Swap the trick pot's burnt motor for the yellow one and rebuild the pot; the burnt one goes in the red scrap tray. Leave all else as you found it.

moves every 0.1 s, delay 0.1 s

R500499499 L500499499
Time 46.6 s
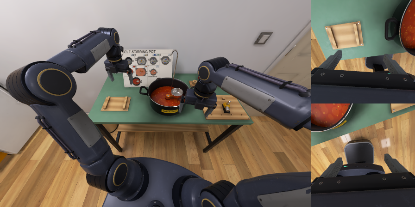C550 R542603321500600500597500477110e575534251 L448598374500600500597500477110e433539297

B502497504
B509489513
B518478524
R503501500 B527467536
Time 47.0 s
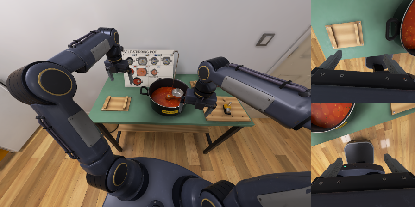C550 R543603322500600500597500477110e576534252 L449597375500600500597500477110e435539298

B533460545
B537455551
B539452554
B539453554
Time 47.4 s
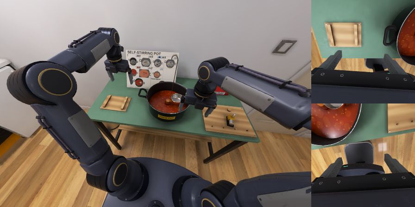C550 R542603322500600500597500477110e575534251 L448598374500600500597500477110e434539298

B536457550
B531462543
B524470533
B515482520
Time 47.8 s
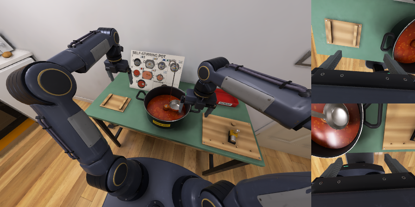C550 R542604321500600500597500477110e574534251 L448597374500600500597500477110e432539297

hold
hold
hold
hold
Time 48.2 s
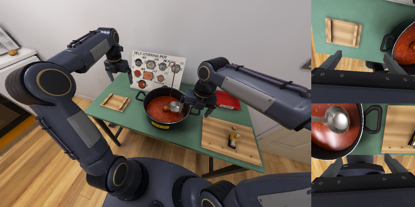C550 R542603321500600500597500477110e576534251 L448597374500600500597500477110e434539297

hold
hold
hold
R493499505507501498490
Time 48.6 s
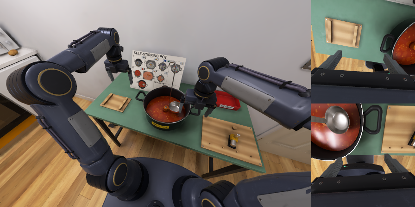C550 R542603321500600500597500477110e575534251 L448597374500600500597500477110e433539297

R486499512514502496479
R482498515517502496500
R482498515517502496468
R482498515517502495500
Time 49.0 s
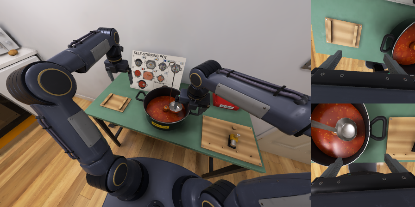C550 R536603328506597521596500474099e574533250 L448597374500600500597500477110e433539297

R481498516518502495468
R481497516518501496500
R482496515518501496486
R482496514518502496500
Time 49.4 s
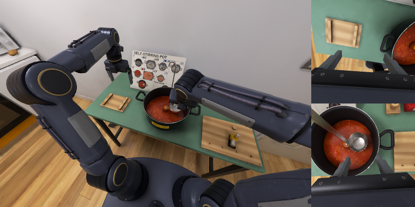C550 R529602334513590543596500472060e572533251 L448598374500600500597500477110e433539297

R481496514518502496489
R482496514518502495500
R482496514517502496491
R483496512512501497500
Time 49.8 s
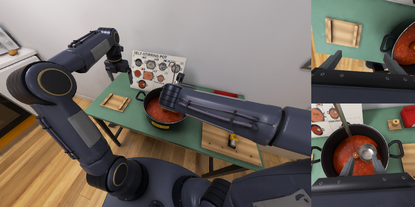C550 R521601341520574564595501469038e566532254 L448598374500600500597500477110e433539297

R485497510508501498500
R491498506
hold
hold
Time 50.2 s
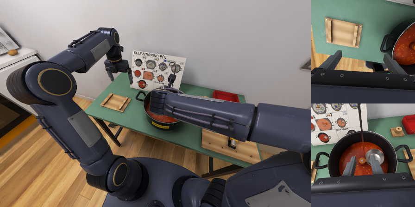C550 R515600345523567571595502468036e560532258 L448598374500600500597500477110e434539297

hold
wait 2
R501499498
R502499498
hold
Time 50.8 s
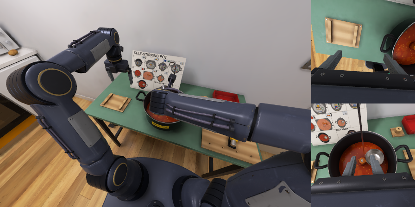C550 R516600344523567571595502468036e560532258 L448598374500600500597500477110e433539297

hold
hold
R503507508
R507515517
R509520523
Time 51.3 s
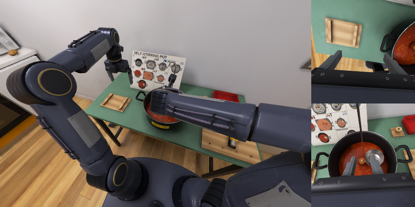C550 R517602347523567570595502468036e559532261 L448597374500600500597500477110e433539297

R509520524
R507515519
R506510513
R503505506
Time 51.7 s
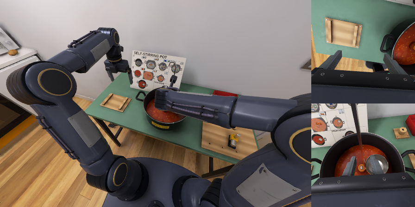C550 R520610356523567570595502468036e556534267 L448598374500600500597500477110e433539297

hold
hold
R501499498501499500464
hold
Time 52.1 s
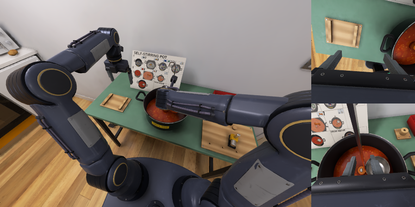C550 R520611357523567571595502468036e556534267 L448598374500600500597500477110e433539297

hold
hold
hold
hold
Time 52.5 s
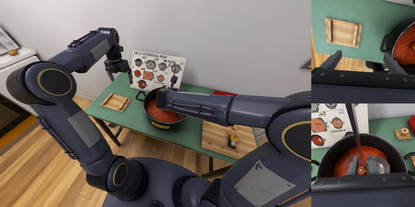C550 R520611357522567571595502468009e556534267 L448598374500600500597500477110e433539297

hold
hold
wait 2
R502492499
R504483498500501501500
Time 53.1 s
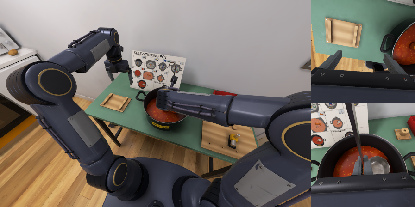C550 R520610357522567571595502468003e557534267 L448598374500600500597500477110e433539297

R504472498
R503465499501500501500
R506458502501500501500
R511455505501500502500
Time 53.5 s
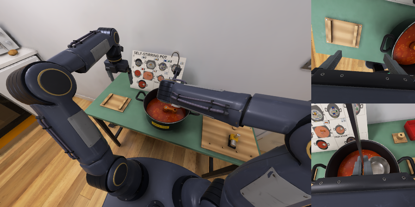C550 R522596358522567571595504468003e561533262 L448597374500600500597500477110e433539297

R520461510
R530471516
R541483522
R546492524
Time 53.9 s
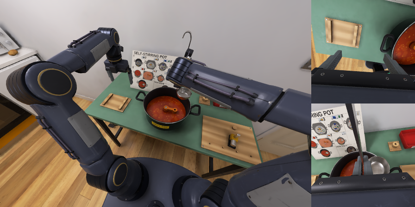C550 R534584364521567571595505468003e567533259 L448598374500600500597500477110e433539297

R550497526
R549499526
R548501525
R548502525
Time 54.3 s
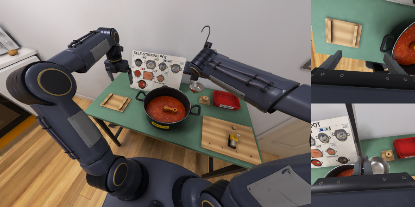C550 R555583376520567571595505468003e571535261 L448598374500600500597500477110e433539297

R548505525
R548509525
R544515523
R540521520
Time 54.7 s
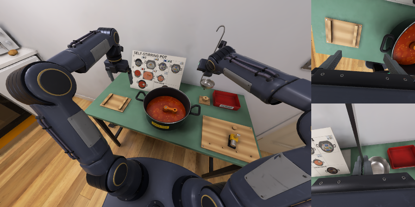C550 R575588387520567571595505468003e575538268 L448597374500600500597500477110e433539297

R532528516
R524534511
R513539506
R507540502
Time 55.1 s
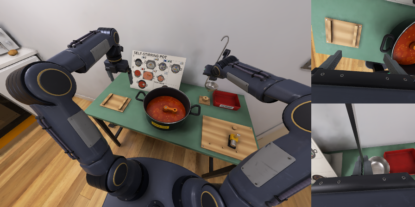C550 R586602393521567572595505468003e578542275 L448597374500600500597500477110e433539297

R501532500
R500523499
R500511498
hold
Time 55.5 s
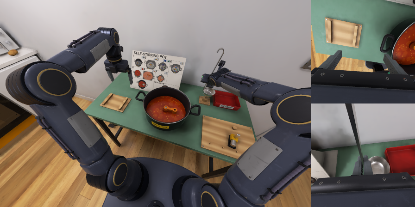C550 R586613393521567572595505468003e577543279 L448597374500600500597500477110e433539297

hold
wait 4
R499499500
hold
hold
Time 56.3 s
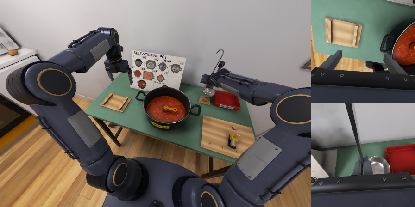C550 R586613393521567572595505468003e576543279 L448597374500600500597500477110e433539297

hold
R500500498
R500502498
R500503498
R500504498
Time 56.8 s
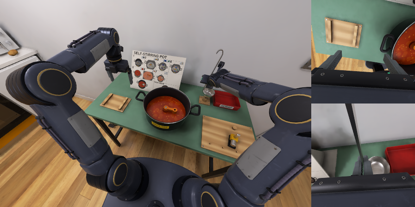C550 R586614393521567572595505468003e576543279 L448597374500600500597500477110e433539297

R500504498
R500504499
R499504499
R499504499
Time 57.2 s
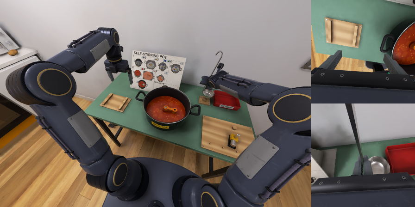C550 R586616393521567572595505468003e576543280 L448597374500600500597500477110e433539297

R499504499
R500504499
R500505499
R500505499
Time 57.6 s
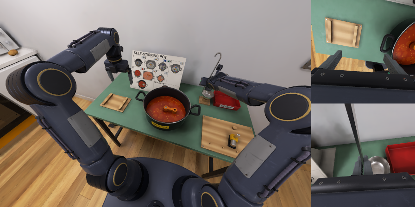C550 R586618393521567572595505468003e575544281 L448597374500600500597500477110e433539297

R500504499
R499504499
R499503499
R500501499
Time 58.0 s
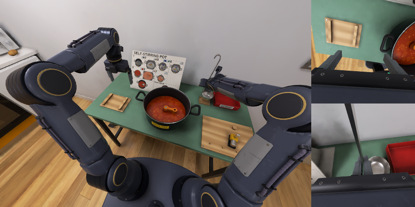C550 R586620393521567572595505468003e574544282 L448597374500600500597500477110e433539297

hold
hold
hold
R500499499500500500533
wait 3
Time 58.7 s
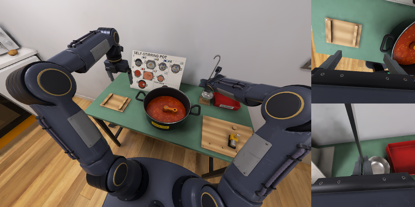C550 R586621393521567571595505468003e574544282 L448597374500600500597500477110e433539297

hold
hold
hold
hold
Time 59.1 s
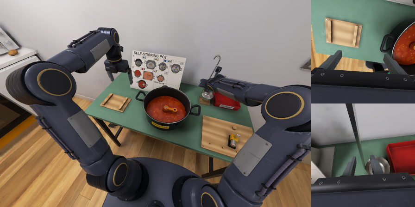C550 R586621393521567571595505468036e574544282 L448597374500600500597500477110e433539297

hold
hold
R497495490
R494491481
R491488475499496499500
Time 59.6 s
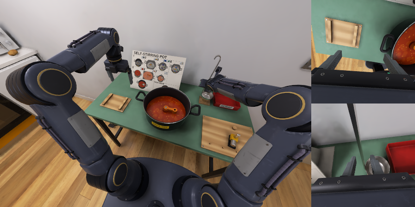C550 R585620390521567571595505468036e573542278 L448598374500600500597500477110e433539297

R489489472496492498500
R486489472493488496500
R483491474491485495500
R479493477491484495500
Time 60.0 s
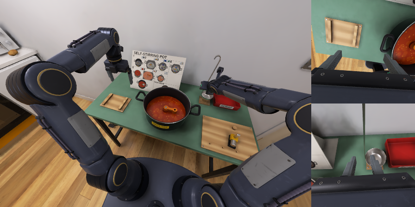C550 R580615379514571569598499480036e579539268 L448597374500600500597500477110e433539297

R476495480491483495500
R473497484491483495500
R471497486491484495500
R470498487491484495500
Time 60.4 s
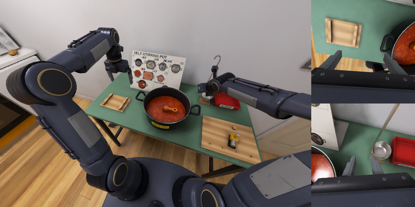C550 R569613372504579562599490506036e581539264 L448597374500600500597500477110e433539297

R470499488491484495500
R470500489491484495500
R470499489491484496500
R470499488491484496500
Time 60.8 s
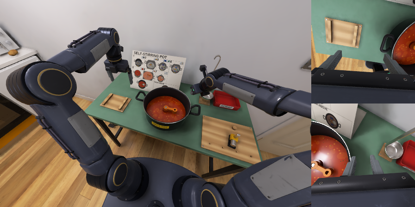C550 R556613367497586551594485530036e581539266 L448597374500600500597500477110e433539297

R471499488491484495500
R471499488491484495500
R471499488491483495500
R471499488491483495500e496506518
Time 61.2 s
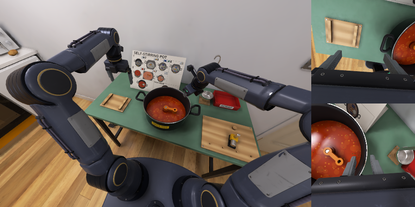C550 R544613362493593537583485554036e579541272 L448597374500600500597500477110e433539297

R471500488491484495500
R473502489491485495500
R472505488491484495500
R474510488491483495500
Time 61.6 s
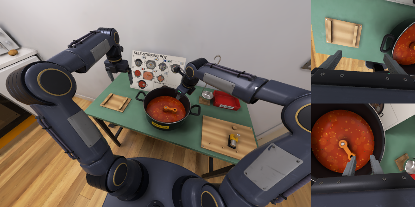C550 R533613358493597524569487571036e577543278 L448598374500600500597500477110e433539297

R478515489491484495500
R484520491492484495500
R489525493492484495500
R496525496492486496500
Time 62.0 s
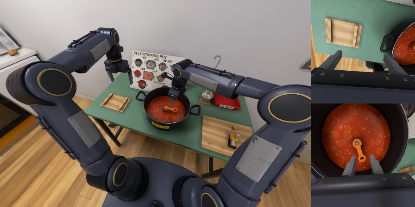C550 R523620354496599510548493587036e572546287 L448598374500600500597500477110e433539297

R500521497493488497500
R501512497496493498500
R501504498
hold
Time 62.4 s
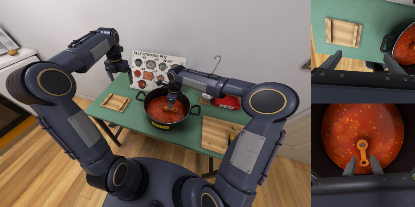C550 R522629353500600499532500595036e570551294 L448598374500600500597500477110e433539297

hold
R501507499
R501515499
R502518499501500500500
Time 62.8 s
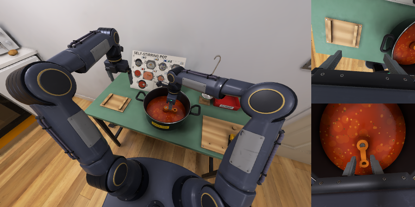C550 R523631353500600500532500595036e570551294 L448598374500600500597500477110e433539297

R501517499
R500514498
R500510498
R501505499
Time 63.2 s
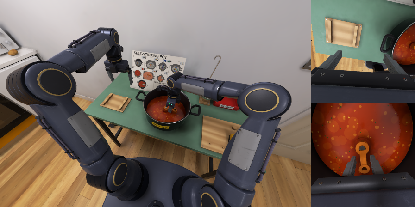C550 R523638353500600500532500595036e570553296 L448598374500600500597500477110e433539297

hold
hold
R500499499500500500470
hold
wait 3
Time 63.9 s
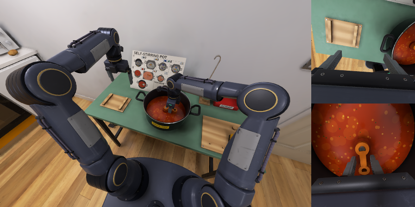C550 R523639353500600500532500595029e570553296 L448598374500600500597500477110e433539297

hold
hold
hold
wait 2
R500492499
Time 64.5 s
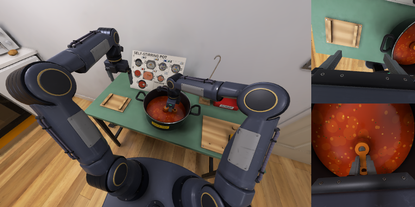C550 R523639353500600500532500595015e570553296 L448598374500600500597500477110e433539297

R501483499
R501470499
R502461498 L503500498500500500496
R507456497 L513502495501502500500
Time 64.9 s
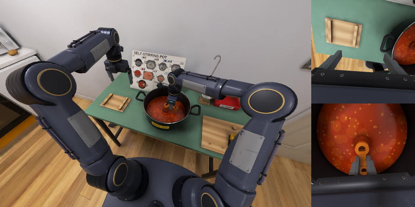C550 R523627353500600501532499595015e570550292 L449598374500600500597500477110e433539297

R515458495 L527504492502504499489
R527466492 L541506489502505499500
R537475489 L549509486503506499493
R547485486e525493475 L555510485504507499500
